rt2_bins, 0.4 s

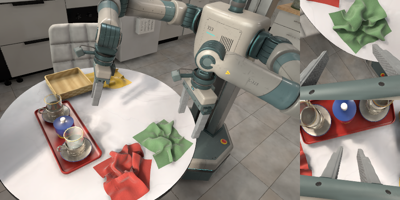R 751 -122 876, 20 -10 -97, -48 -88 -1, 36. L 574 197 899, 0 -1 -100, -47 -89 1, 110. Camera 1058 428 1409, -58 -50 -64, -72 69 11

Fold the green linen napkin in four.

0 91 155 120 136 136 80 184 119 145 122 127 128 83 45
